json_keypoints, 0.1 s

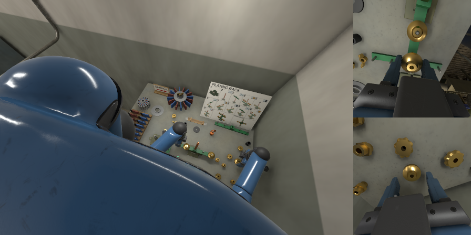R 439 -253 889, 0 0 -100, 100 1 0, 61. L 295 162 957, 0 0 -100, -97 -26 0, 46. Base. Camera 84 37 1752, 39 27 -88, 56 -83 0
{"right": {"points": [438.9, -252.8, 1009.1, 398.6, -253.4, 889.0, 479.7, -252.8, 889.2]}, "left": {"points": [294.6, 161.2, 1077.1, 263.1, 153.1, 956.9, 326.9, 170.3, 957.2]}, "base": [0.0, 0.0, 0.000]}

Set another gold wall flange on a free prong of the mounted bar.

{"right": {"points": [438.7, -252.7, 1004.6, 398.6, -253.4, 884.5, 479.6, -252.9, 884.7]}, "left": {"points": [295.3, 160.9, 1071.9, 268.0, 153.7, 951.8, 323.1, 168.5, 951.9]}, "base": [0.0, 0.1, 0.000]}
